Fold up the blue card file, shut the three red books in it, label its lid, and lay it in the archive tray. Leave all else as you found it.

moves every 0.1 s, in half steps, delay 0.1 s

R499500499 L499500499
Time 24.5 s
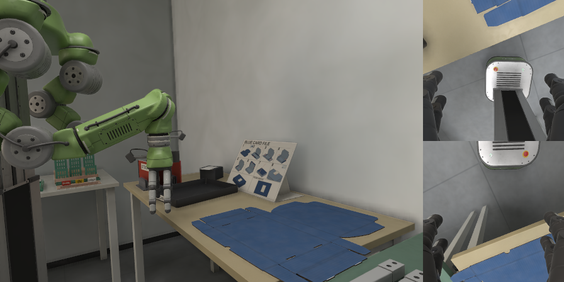C504 R465553440500600500489500599126t518426647i518574647m482574647r482426647e396510412 L454544507500600500511500401126t518574647i518426647m482426647r482574647e381506510

B500497503
B502488512
R499498499 L499498499 B504476523
B506464534
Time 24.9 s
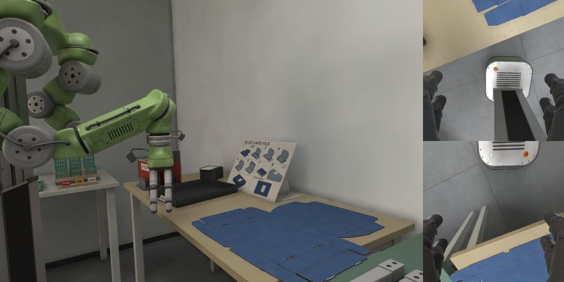C504 R466552440500600499485501599126t518426647i518574647m482574647r482426647e399510408 L453544506500600499515499401126t518574647i518426647m482426647r482574647e381506506

B508455543
B510448551
B511443555
B512441557
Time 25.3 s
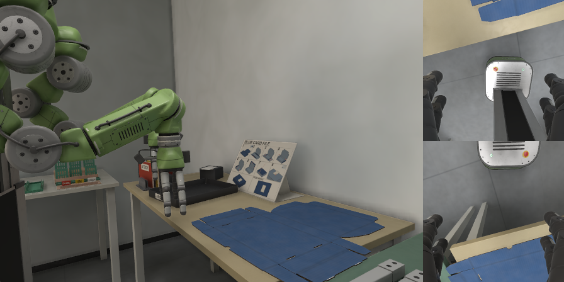C504 R475552432500600500471500596126t518426647i518574647m482574647r482426647e413510392 L453543495500600500529500404126t518574647i518426647m482426647r482574647e381506486

B512442557
B511446554
B509451548
B508458541
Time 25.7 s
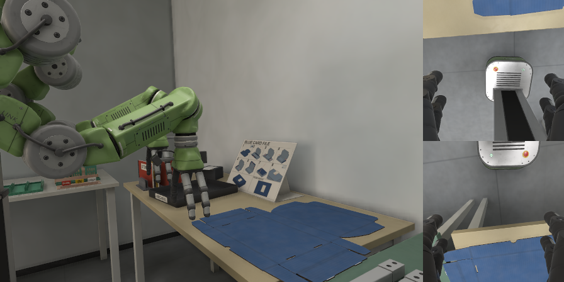C504 R487553426500600500456500590126t518426647i518574647m482574647r482426647e431510377 L454544485500600500544500410126t518574647i518426647m482426647r482574647e385506464

B506468531
B504479520
B501491509
hold
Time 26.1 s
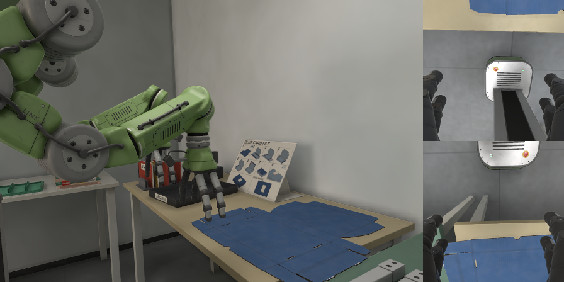C504 R492553425500600500450500587126t518426647i518574647m482574647r482426647e440510372 L456544481500600500550500413126t518574647i518426647m482426647r482574647e387506456

hold
hold
hold
hold
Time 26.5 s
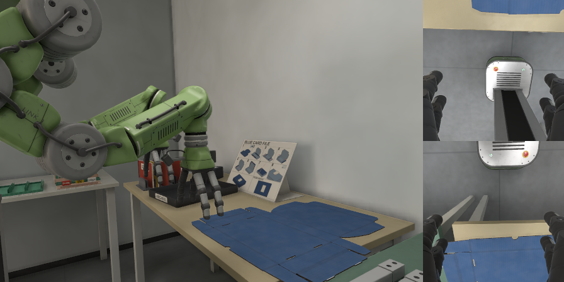C504 R491552426500600500450500587126t518426647i518574647m482574647r482426647e439510372 L454544482500600500550500413126t518574647i518426647m482426647r482574647e387506456

hold
R500508497e500510500 L500508497e500510500
R497524500e500526500 L497524500e500526500
R496538501e500538500 L496538501e500538500
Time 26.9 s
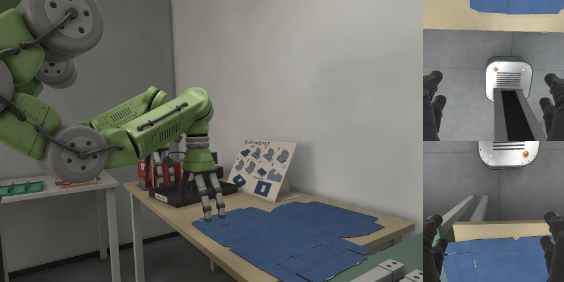C504 R492555425500600500450500587126t518426647i518574647m482574647r482426647e440513372 L455546481500600500550500413126t518574647i518426647m482426647r482574647e387509456

R499542501e500542500 L499544501e500542500
R500538500e500540500 L500540500e500540500
R500526497e500530500 L499526499e500528500
R499510499
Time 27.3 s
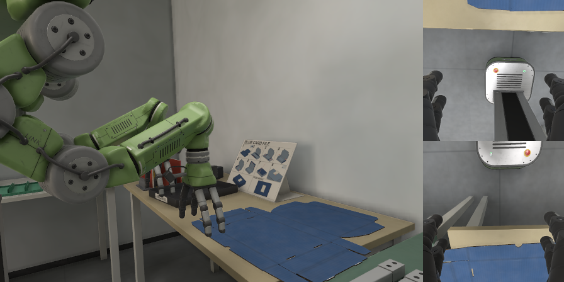C504 R491563425500600500450500587126t518426647i518574647m482574647r482426647e440521372 L455555482500600500550500413126t518574647i518426647m482426647r482574647e387517456

L499500499
hold
hold
hold
R534508511 L536512515500474500500
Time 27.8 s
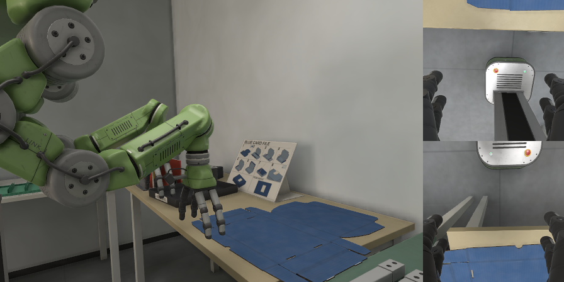C504 R491563425500600500450500587126t518426647i518574647m482574647r482426647e440521372 L455555482500600500550500413126t518574647i518426647m482426647r482574647e387517456

R570516523 L573524532500450500500
R585518530500498500500 L591530541500440500500
R587518531 L592530543500438500500e585518533
R584518531e534504525 L591528541501438499500e580506533
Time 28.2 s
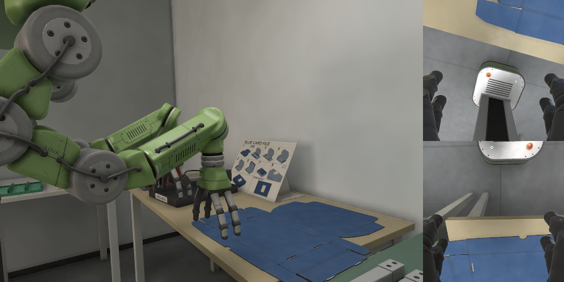C504 R505567430499600500449500586126t518426647i518574647m482574647r482426647e452523382 L470560488499600499577501436126t518574647i518426647m482426647r482574647e405522463

R581516529501498499500 L585526538503438497500
R580514527 L584524537501440496500
R582514527 L587526537501440496500
R582518530 L588528538501438499500
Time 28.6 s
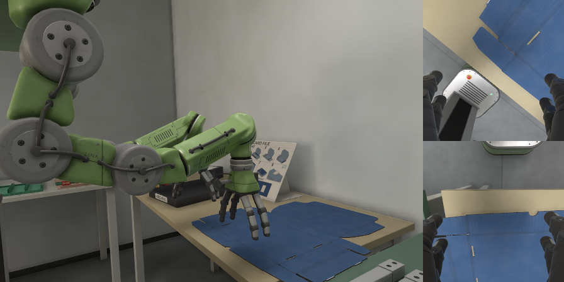C504 R523571437499600500448500586126t518426647i518574647m482574647r482426647e466521392 L489566497499600499597501477126t518574647i518426647m482426647r482574647e423524470

R582518530500498497500 L588528541501438499500
R581516529 L587528540503438497500
R581516529 L587526540501438496500
R581516529503498497500 L587526540501438496500
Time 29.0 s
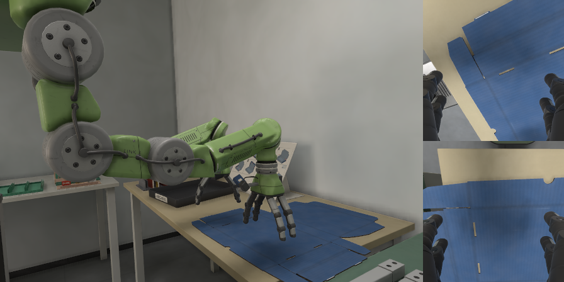C504 R542575444499600499448500585126t518426647i518574647m482574647r482426647e481517401 L508573506498600500597502522126t518574647i518426647m482426647r482574647e441522478

R575514526 L581524537503442497500
R547508515 L548514522503464497500
L516502507
R496498499
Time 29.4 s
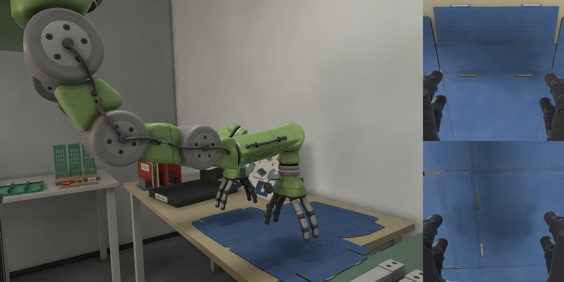C504 R555578448499600500447500585126t518426647i518574647m482574647r482426647e490513405 L522578512498600500585501553126t518574647i518426647m482426647r482574647e451516482

L494494497
R496498499
hold
R500502500
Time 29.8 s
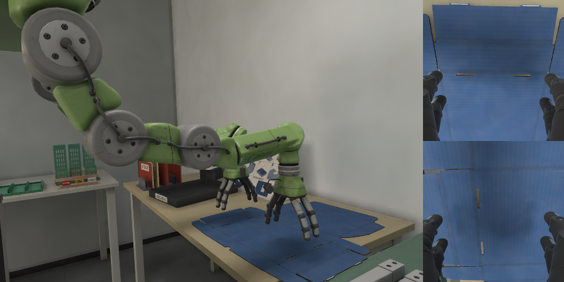C504 R554577448500600500447500585126t518426647i518574647m482574647r482426647e490513405 L522577512500600500585500553126t518574647i518426647m482426647r482574647e450516482

L497500500
hold
hold
R496498499
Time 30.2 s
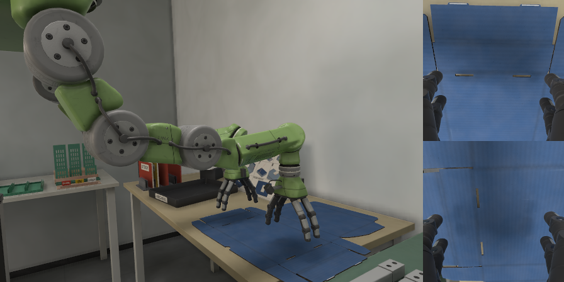C504 R555578448500600500447500585126t518426647i518574647m482574647r482426647e490513405 L522578512500600500585500553126t518574647i518426647m482426647r482574647e450516482

hold
R492512509 L497514500
R481534526 L499540499499498499500
R475548534 L497556497
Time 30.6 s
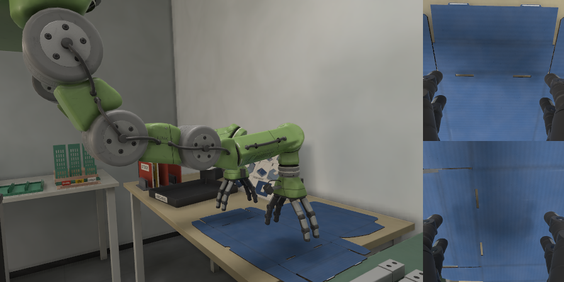C504 R553581451500600500447500585126t518426647i518574647m482574647r482426647e489514407 L522582512500600500585500553126t518574647i518426647m482426647r482574647e450517482

R478550531500500500500 L497552500
R483550520 L496546499
R490546507 L497540497
R496534499 L497528497500500500500
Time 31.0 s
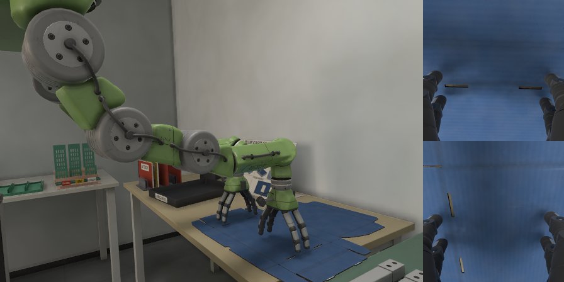C504 R550591456500600499447500585126t518426647i518574647m482574647r482426647e489517409 L522592512500600500584500554126t518574647i518426647m482426647r482574647e451518482

L497512497
R481514490 L482512493
R454514481 L456512482
R429512470499502501500 L432512473500502500500
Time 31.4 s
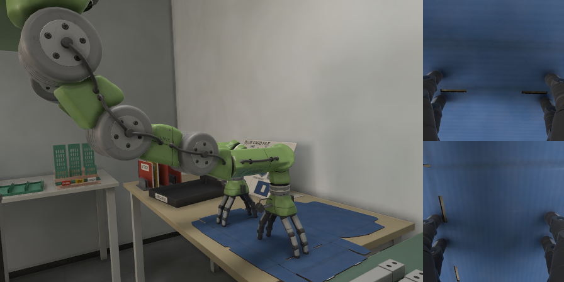C504 R548593455501600501447500585126t518425646i518574646m482574646r482425646e485520407 L520593511500600500584500554126t518575646i518425646m482426646r482575646e448522481

R416512466 L419512469t500498501r500498501
R416512466t501502501r500502501 L419512469500502500500i500502501
R418512467497502503500 L422512471t500497501m500501501r500497501
R420512470t501503501i500498501 L426512473499502501500
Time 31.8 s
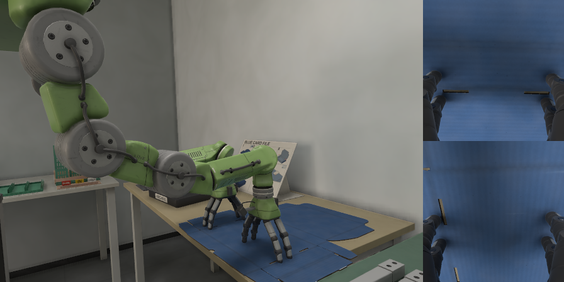C504 R532593449501600501448500585126t518424646i518575646m482575646r482425646e471529398 L505593506501600500585499552126t518575646i518425646m482425646r482575646e432534475

R422512468499502504500m500499501r500503501 L426512473499504501500
R422512468m500498501 L425512471
R420512467497502503500t500504502i500497501 L423512470t500497501i500502501m500501500r500497501
R419512469 L423512470501502501500m500501500
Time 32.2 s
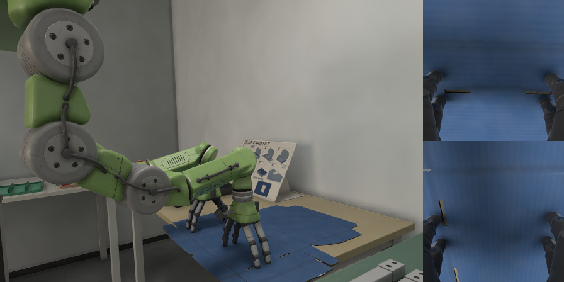C504 R517593444501600501449500586126t518425646i518576646m482575646r482425646e458534390 L491593500501600499586500551126t518575646i518426646m482426647r482575646e418540469

R419512469 L425512471
R436512474499502504500t501504502i500496502m500497501r500504502 L439512477500502500500
R464512485 L466512486r500497502
Rt501505502i500496502 Lt500497502
